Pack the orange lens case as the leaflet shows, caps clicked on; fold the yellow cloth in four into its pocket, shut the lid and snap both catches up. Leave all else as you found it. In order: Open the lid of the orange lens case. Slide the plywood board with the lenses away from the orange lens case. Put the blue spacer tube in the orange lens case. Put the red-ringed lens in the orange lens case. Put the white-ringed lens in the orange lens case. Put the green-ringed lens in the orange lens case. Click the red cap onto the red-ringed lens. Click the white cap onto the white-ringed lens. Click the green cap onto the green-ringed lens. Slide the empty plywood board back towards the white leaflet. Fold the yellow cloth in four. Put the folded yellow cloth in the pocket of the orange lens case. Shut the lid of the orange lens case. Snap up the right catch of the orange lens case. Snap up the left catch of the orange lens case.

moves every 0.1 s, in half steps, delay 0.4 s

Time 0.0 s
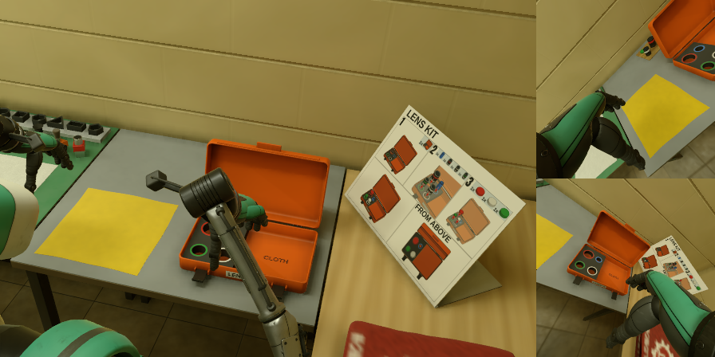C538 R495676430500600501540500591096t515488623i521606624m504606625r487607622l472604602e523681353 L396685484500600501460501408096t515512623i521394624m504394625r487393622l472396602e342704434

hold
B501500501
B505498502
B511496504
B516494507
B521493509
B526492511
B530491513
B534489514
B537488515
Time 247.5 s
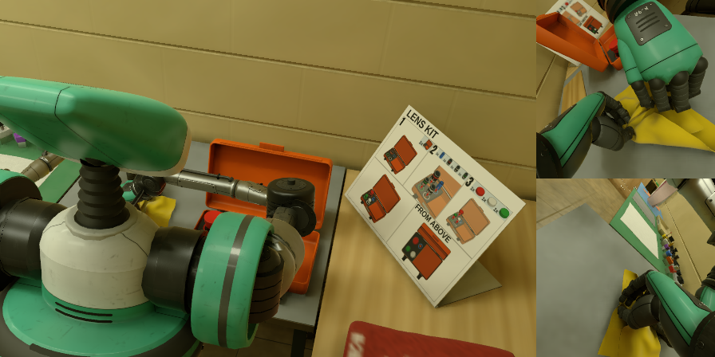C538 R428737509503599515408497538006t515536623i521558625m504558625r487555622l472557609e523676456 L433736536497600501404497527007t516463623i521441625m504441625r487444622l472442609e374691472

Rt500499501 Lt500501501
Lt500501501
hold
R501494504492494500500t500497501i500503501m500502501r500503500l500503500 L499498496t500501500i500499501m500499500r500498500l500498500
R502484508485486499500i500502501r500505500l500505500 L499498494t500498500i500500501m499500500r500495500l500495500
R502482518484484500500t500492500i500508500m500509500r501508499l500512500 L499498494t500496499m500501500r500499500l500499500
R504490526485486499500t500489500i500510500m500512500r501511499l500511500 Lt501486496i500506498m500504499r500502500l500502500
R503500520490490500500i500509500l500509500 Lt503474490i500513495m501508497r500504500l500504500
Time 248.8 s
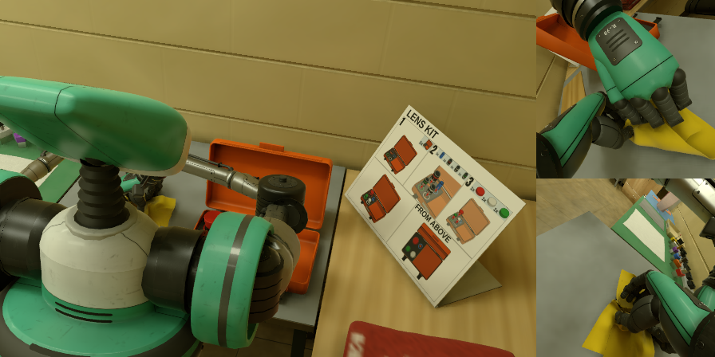C538 R428735513503600503404502527030t515524625i521569625m504570625r488566621l472569609e517676457 L433735535497600501404497527000t516458622i521443625m504443625r487446622l472444610e373692472

R500500500
Lt505469482i502521491r500501500l500501500
Lt504468482m502512494r500501500
Lr500501500l500501500
R499504496502500501500 Li493519492
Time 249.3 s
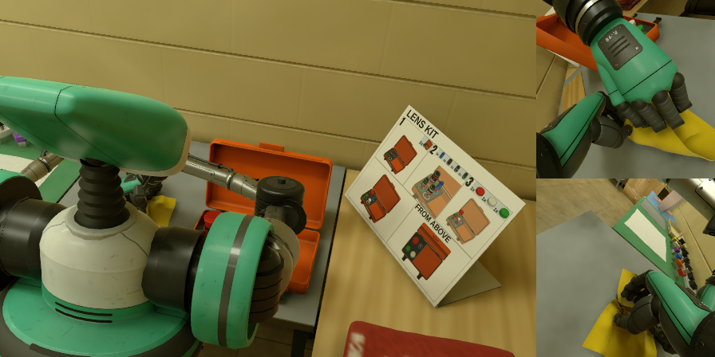C538 R429736513503600503404502527032t515523625i521570625m504570626r488570621l472573609e517676457 L433735535497600501404497527000t516457622i521442625m503444625r487448622l472446609e373692472

R499510494507500503500 Lm500513494r500501500l501501500
R501512496507502503500 Lt503468481i495521491m500513494
Li500524489r500501500l500501500
R501508498500500500500 Lt504470482l500501500
Ri501501500
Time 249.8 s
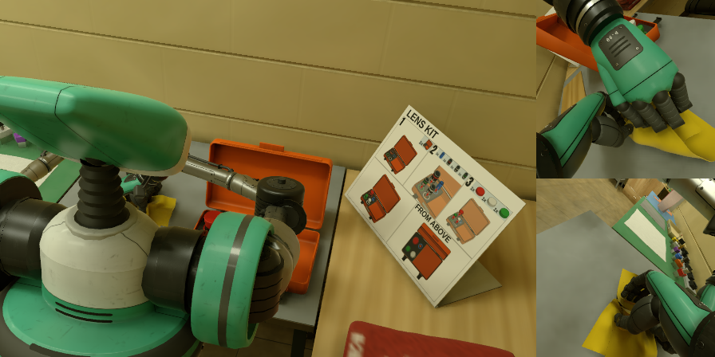C538 R429736513502600504404501527032t515523625i521570625m504570626r488570621l472573609e518676457 L433735535497600501404497527000t518456622i525443625m505444626r487449622l472447610e373692472

Lr500501500
Rt500501500 Lm501508496
R500500500500500500500t500502500m500498500l500499500
R500502500t500505500i500496501m500494500r500496500l500495500
R500506498t500505500
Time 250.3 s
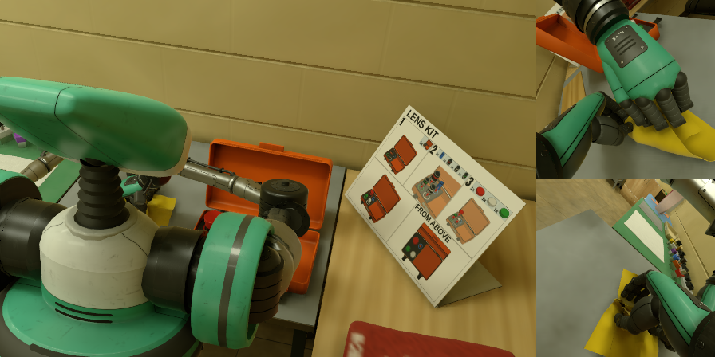C538 R429737513501600507404499528032t515523624i521570625m504570626r488570621l472573609e519677456 L433735535497600501404497527000t519453621i519440626m504449624r487451622l472448610e373692472

Rt500505500i500495500r500496500l500496500
Rt501511497i500494498m500497498r500493500l500494500 Li500525489
Rt502524492i500486496m500493497r500493500l500494500
Rt504534485i499480493m500490496 Ll500501500
Rt504529485i499482493m500491497
Ri499484494m500491497r500498500l501498500
Rt503523487i500483493
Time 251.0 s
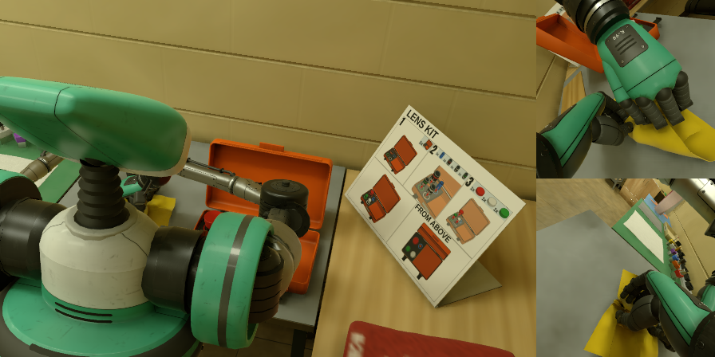C538 R428737513500600507404498528020t515530624i521566625m504564625r488565621l472566610e519677456 L433735535497600501404497527000t519453621i520440626m504449624r487451622l472448610e373692472

Rt503523487i500482493m501490497r500497500l500498500 L500500500
Rt503524487l500498500
Ri499481493m501489497r500497500l500498500
Rt503525486i499480493m500489496l500498500
Rl500498500
Rt503526486i498479492m500488496r500498500l500498500
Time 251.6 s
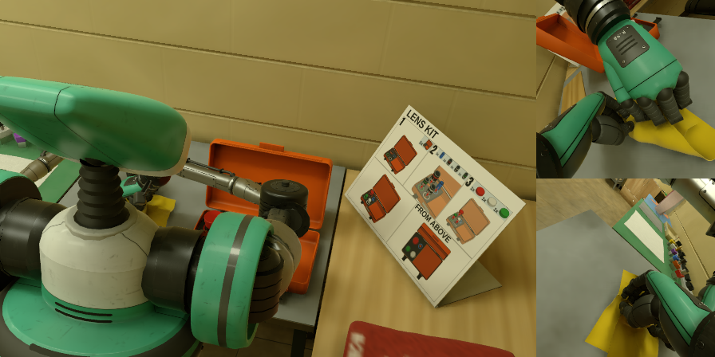C538 R428737513500600507404498528001t517545620i521561624m504560624r488558621l472560609e519677456 L433735535497600501404497527000t521453621i524440626m505453622r487451622l472449610e373692472

Rt503527485r500497500
Rl500499500
R504502499t503528484i498478491m501488495l500498500
Rr500498499
R504502499m501488495
Rr500498500
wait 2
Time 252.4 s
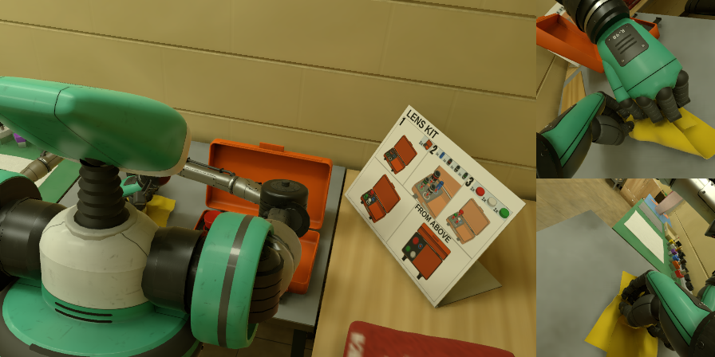C538 R428737512500600507404498527000t516545621i519561625m504558625r488555622l472556610e519677456 L433735535497600501404497527000t521453621i524440626m505453622r487451622l472449610e373692472

hold
R502494500t504528484 L500494500
R502484500 L500486500
R500474500i502477490 L500476500
R500466500i502476490m500488494r500498499l500499500 L500470500
R500460500 L500464500
R498460500 L500464500
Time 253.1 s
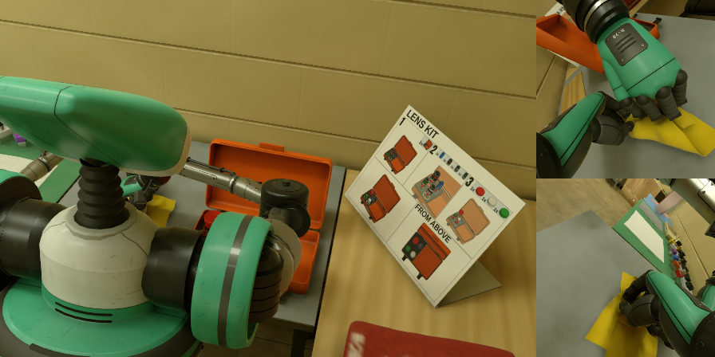C538 R429736512501600507404499528000t517545621i517561625m505558625r487554622l472555610e520677456 L433735535497600501404497527000t521453621i524440626m505453622r487451622l472449610e373692472

R498476499i493479491m501488495 L500476500
Rt503525485i490483492m501488495r500498500l500499500
R499498496i490484493m501487494
Ri492482492r500497499
Rt507524486i497479491m502485493
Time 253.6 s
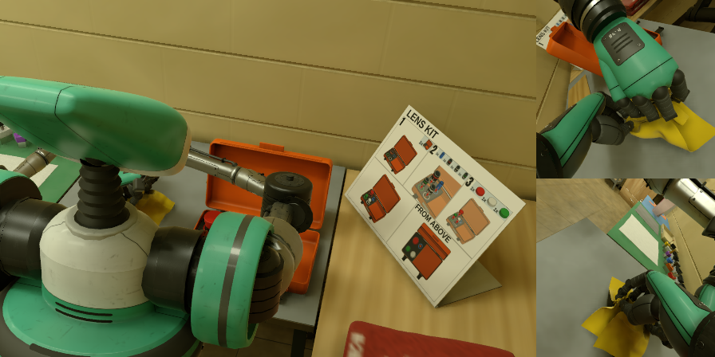C538 R429727513501600507404499528000t517549620i530554624m504557625r487553622l472554609e521673457 L433726535497600501404497528000t521452621i524440626m505453622r487451622l472449610e372689473

Rl500499500
Rt505525485m502485493
Rr501496499
R498496499t506525485m502484492l500499500 L500496502
R496478499496500499500i491483492 L500480502
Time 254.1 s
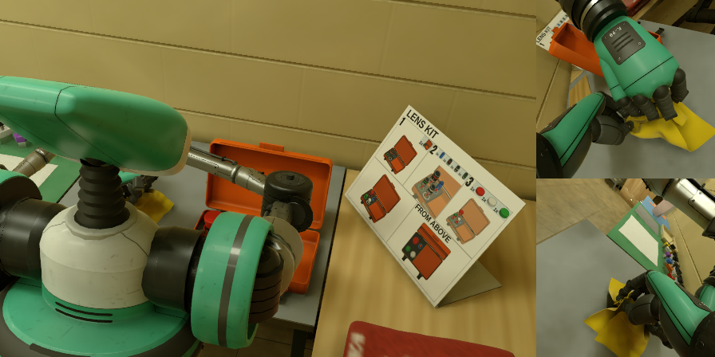C538 R429727513501600507404499528000t514550619i528555625m503559627r487554623l472553610e521673457 L433726535497600501404497528000t521452621i524440626m505453622r487451622l472449610e372689473

R496458501493500497500r502492496 L502462500
R496448501493500497500e490468509 L504450499
R494444499493500497500i490484492 L504446499
R494444499493500497500 L504446499
R495444497493502497500r500495497 L504446499
R499442494 L505444497500502502500
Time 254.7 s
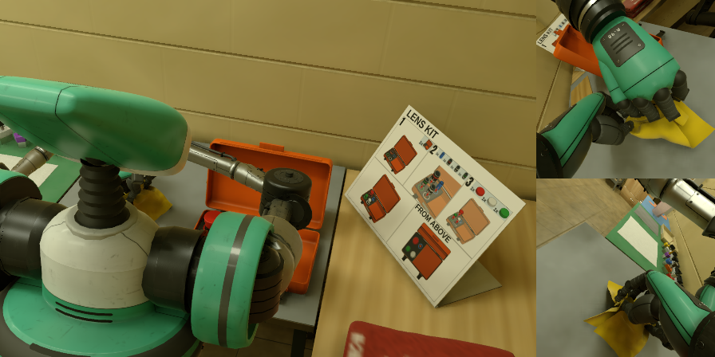C538 R428721513502600504404501528000t515550620i529553625m505559627r488552622l472551610e519669458 L433721535497600500404497528000t521452621i524440626m505453622r487451622l472449610e372687474

R502440489498500499500 L506442492
R503440485r501495498 L505444488
R503446485 L505448488
R502466489 L503468493
L501488498
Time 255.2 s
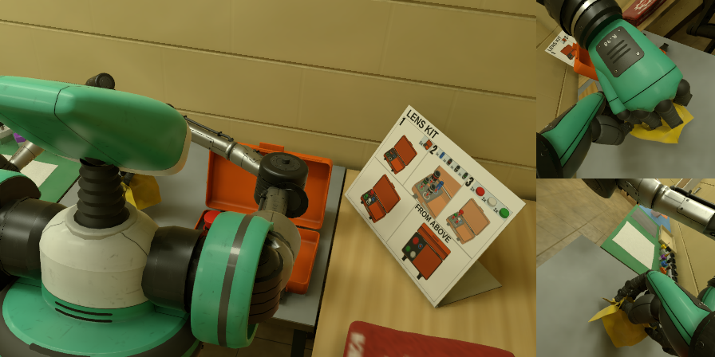C538 R428709513503600500404503528000t515550620i529553625m505559627r487552622l472551610e518664459 L434709534497600501404497528000t521452621i524440626m505453622r487451622l472449610e372683476

R499498496
hold
hold
hold
hold
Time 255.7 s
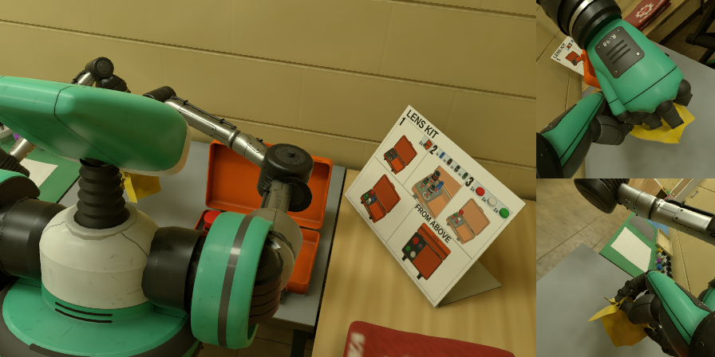C538 R429699510504600499404504528000t515550620i529553625m505559627r488552622l472551610e519660459 L435699532496600501404496529000t521452621i524440626m505453622r487451622l472449610e373680477

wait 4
R519502475500500502500e535498492 L522502478
R542506453e567502480 L543506455
R559508439501500504500e583508470 L558508439
R562506434e584510464 L562508434502498500500
R564510433499498502500e583510458 L564510433e503520493
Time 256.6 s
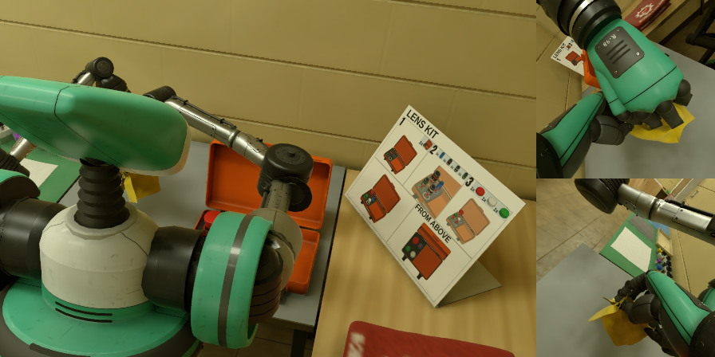C538 R429699510504600499404504528000t515550620i529553625m505559627r488552622l472551610e521659459 L435699531496600500404496528000t521452621i524440626m505453622r487451622l472449610e372681477

R565510437499498502500 L565512437
R572506448499500502500 L572508446
R578506457499500502500 L580508454
R584506464 L586506463
R585506470500500502500r501495498e564502433 L587508469500498500500
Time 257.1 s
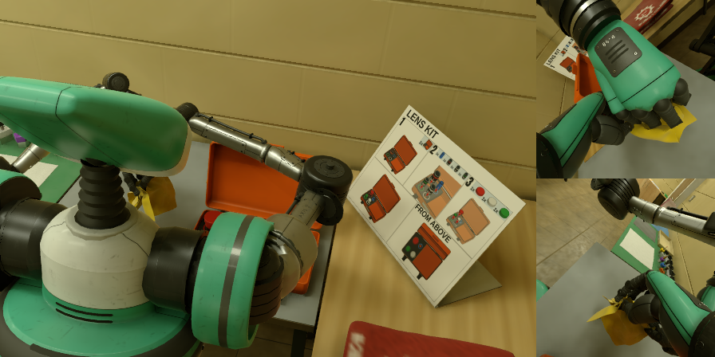C538 R444701495501600500404501527000t515550620i529553625m505559627r488551622l472551610e543662449 L450701516496600502404496528000t521452621i524440626m505453622r487451622l472449610e373686475

R586506472e561500428 L586508473
R586506472499498502500e554502426 L586506473
R586506472499498502500e548502423 L586504472
R586506472e545500420 L584506472
R584508474500500502500e537496421 L582508474502500500500
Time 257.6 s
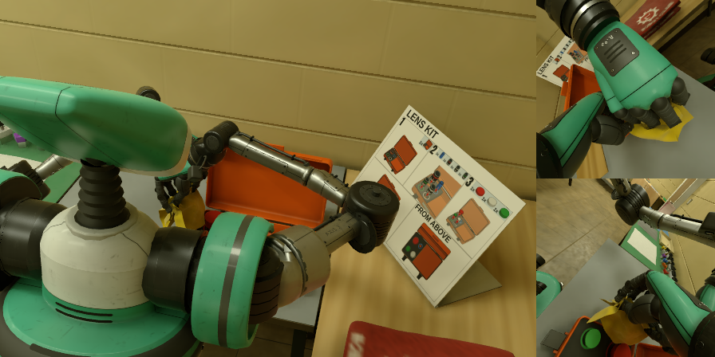C538 R466703485498600501404498528000t515550620i529553625m505559627r488551622l472551610e561664432 L471703506496600501404496527000t521452621i524440626m505453622r487451622l472449610e387688477

R580510475 L581510477
R575512478500500502500 L577512478
R573514479500500502500 L574514481502498500500
R569518480499498502500 L568520482
R566522482499498502500 L564522483
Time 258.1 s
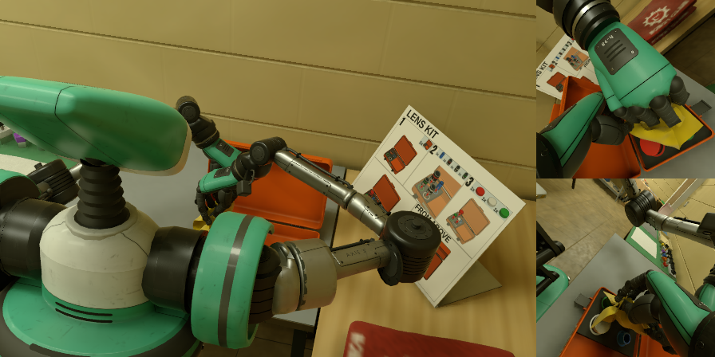C538 R488705478496600501404495527000t515550620i529553625m505559627r488550622l472551610e572664411 L493705499495600501404495527000t521452621i524440626m505453622r487451622l472449610e404687478

R562528483 L560528484500500500500e545490489
R558532484500500500500t505525485 L558532484e538478495
R552534486 L552534486e531472499
R546536487m500483492 L546536487e527474500
R542536488 L541536490e526478496
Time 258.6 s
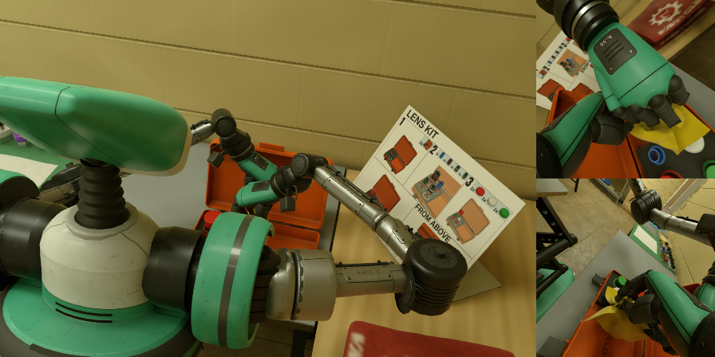C538 R505709474493600502404493526000t515550620i529553625m505559627r488550622l472551610e575663399 L510709494495600501404495526000t521452621i524440626m505453622r487451622l472449610e416686476

R537534489 L535534492e525484494
R523520493t505526484 L521522495e515492494
Ri490483492
hold
hold
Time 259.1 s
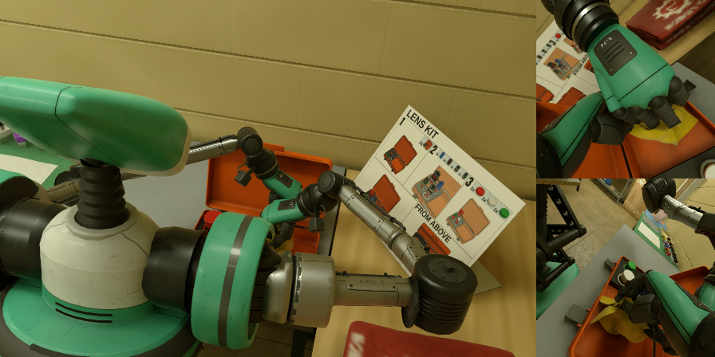C538 R518718470493600502404493526000t515550620i529553625m505559627r488550622l472551610e576662390 L524719491494600501404494527000t521452621i524440626m505453622r487451622l472449610e425679475

Rl500499500
R498488500500500502500i491482491 L499488502
R491462504501500506500 L493464506501500504500e495464514
R483442508504502509500 L483442508504500507500e491436523
R475438508505502511500i493481490 L472436511505500511500e487426524
